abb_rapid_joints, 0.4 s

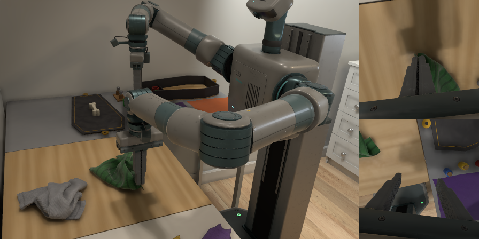R joints 124 58 -106 130 -68 89 -90, 434 -284 954, -1 0 -100, -36 -93 1, 73. L joints 96 28 -98 111 -87 83 -5, 540 82 810, 0 0 -100, 100 4 0, 2. Torso joints 557. Base. Camera 804 915 1423, -38 -82 -42, -92 40 6
T_ROB_R: MoveAbsJ [124.5,57.9,-106.2,130.0,-67.6,89.5,-89.6], vmax, fine, tool0;
T_ROB_R: g_MoveTo 73.5;
T_ROB_L: MoveAbsJ [96.1,27.7,-98.2,111.1,-86.9,83.2,-4.8], vmax, fine, tool0;
T_ROB_L: g_MoveTo 2.1;
Set_torso [556.8];
Set_base [0.0,0.0,0.0];

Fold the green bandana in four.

T_ROB_R: MoveAbsJ [121.1,50.9,-109.0,126.0,-71.3,83.5,-72.3], vmax, fine, tool0;
T_ROB_R: g_MoveTo 61.5;
T_ROB_L: MoveAbsJ [96.7,34.5,-98.0,115.4,-86.9,84.0,-9.0], vmax, fine, tool0;
T_ROB_L: g_MoveTo 0.0;
Set_torso [556.0];
Set_base [0.0,-0.1,0.0];
